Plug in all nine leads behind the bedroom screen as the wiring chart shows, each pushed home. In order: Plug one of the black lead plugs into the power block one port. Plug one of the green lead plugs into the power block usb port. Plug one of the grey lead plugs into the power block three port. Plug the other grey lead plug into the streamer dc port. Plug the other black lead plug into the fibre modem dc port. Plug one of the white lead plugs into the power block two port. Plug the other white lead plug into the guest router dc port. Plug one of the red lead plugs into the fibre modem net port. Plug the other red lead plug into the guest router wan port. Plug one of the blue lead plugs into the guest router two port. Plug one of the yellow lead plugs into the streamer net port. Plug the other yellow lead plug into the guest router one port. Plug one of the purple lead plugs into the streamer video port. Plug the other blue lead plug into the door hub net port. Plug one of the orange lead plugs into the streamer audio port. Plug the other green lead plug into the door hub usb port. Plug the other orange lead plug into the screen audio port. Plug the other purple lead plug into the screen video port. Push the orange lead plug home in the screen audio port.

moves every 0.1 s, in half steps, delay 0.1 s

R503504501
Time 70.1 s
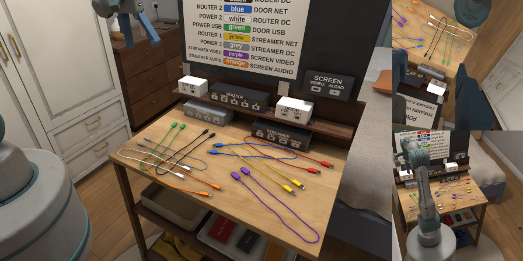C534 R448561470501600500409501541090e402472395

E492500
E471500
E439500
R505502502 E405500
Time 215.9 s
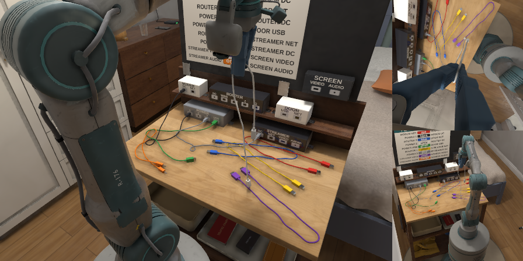C534 R527560401500599515451513414000e462522328

R454502479498500501500
R437502473
R435502474496500502500
R435504474496500502500
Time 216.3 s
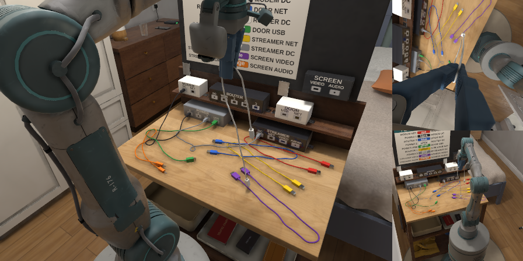C534 R518560398500599514451513414000e458523323

R438508475496500502500
R447522483497500504500
R462538494497500504500
R475548505497500504500
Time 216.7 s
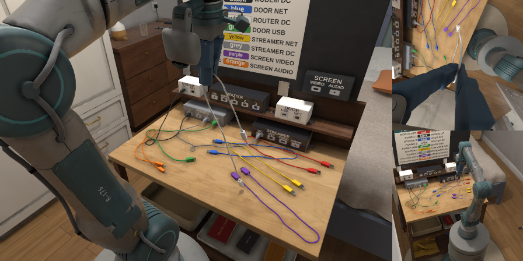C534 R507563394499599512451510413000e453525314

R480552513497500502500
R477558524497502502500
R473568533495502503500
R471574537
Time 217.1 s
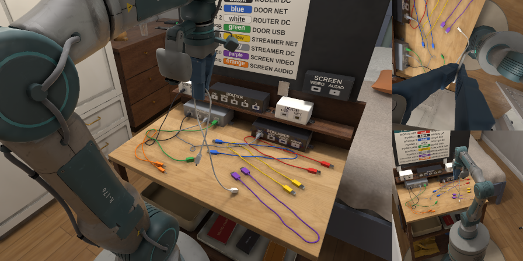C534 R502574398497600509450507414000e454525312

R470576540498500504500
R470574540498500504500
R471574542495500503500
R473576541497500502500
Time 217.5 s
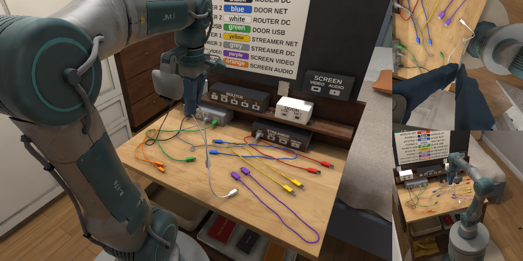C534 R496589407496600506450503413000e460524316

R473576541498500504500
R475576540498502504500
R475578540498502504500
R472578540497500502500
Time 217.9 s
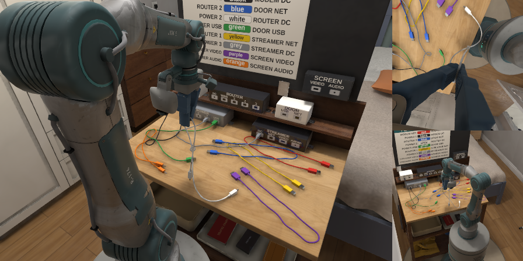C534 R491605416494600503449499414000e465522325

R470576539497500502500
R467574538
R464572538498500504500
R459570536498500504500
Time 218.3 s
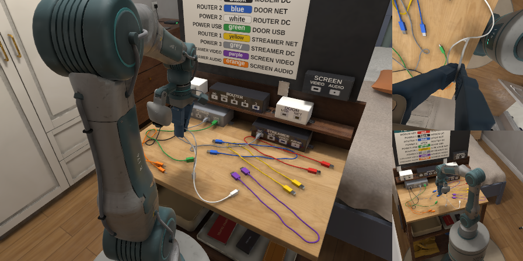C534 R485621424493600500449496414000e469522338

R455570538498502504500
R453570535498502504500
R454568535498500504500
R455566534497500502500
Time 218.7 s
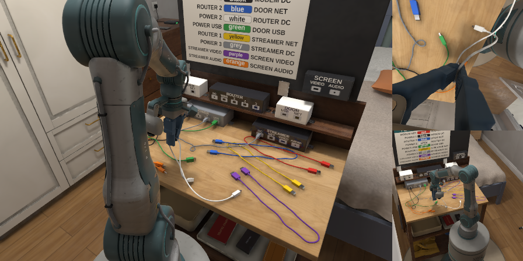C534 R475635432490599497449492414000e471523352

R455562534
R459556532498502504500
R461550531
R462548530498500504500
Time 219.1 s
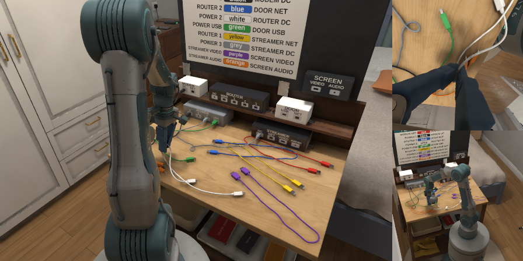C534 R466647440489599494448489415000e470527367

R463546528
R469540522499500503500
R477530516499502503522
R486516508
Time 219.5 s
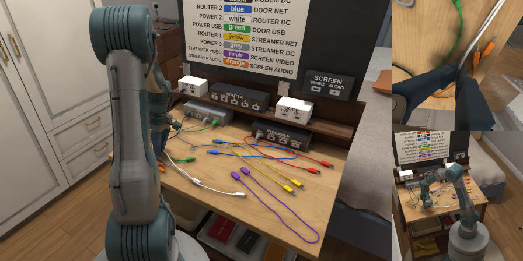C534 R459656445487599492449487415000e468531378

hold
hold
hold
hold
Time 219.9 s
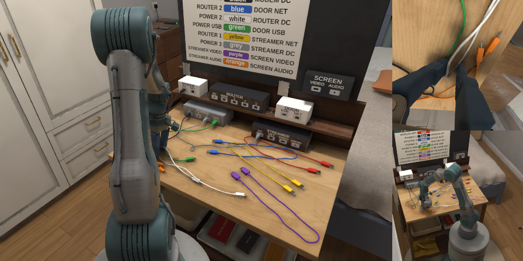C534 R458657446487599492448486415022e468532380

hold
hold
hold
hold
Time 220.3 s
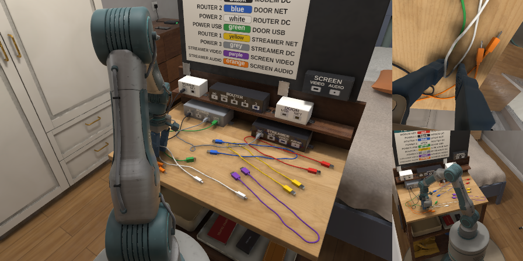C534 R458657446487599492448486415022e468532380

R503500498
hold
hold
hold
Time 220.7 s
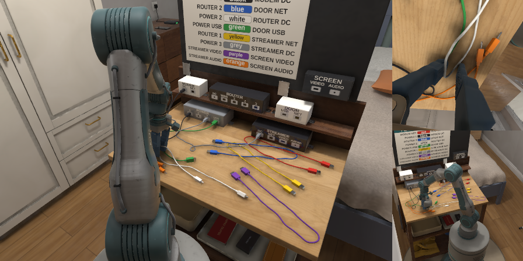C534 R458657446487599492448486415022e468532380

hold
R502474499
R503442498
R515414493500510500500
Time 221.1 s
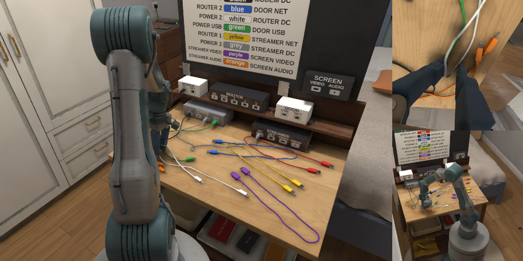C534 R459654446487599492448486416022e468532379

R529410489500524500500
R550432481498542501500
R566460475498556501500
R575478473497562500500
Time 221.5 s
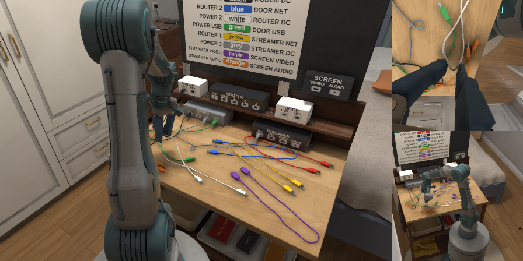C534 R466638444485599495432486428022e470527367

R575480473497564500500
R575480475499562502500
R576480474499562502500
R575480475498562499500
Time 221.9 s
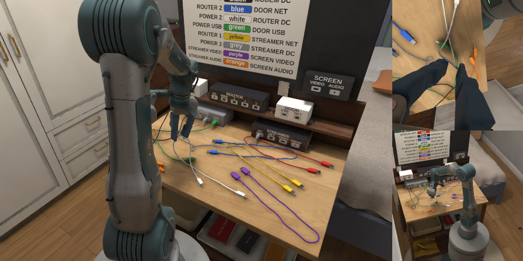C534 R482633439482598502407484466022e474525358

R574480475498564499500
R575480474500564500500
R577480474500562500500
R576480475500562500500
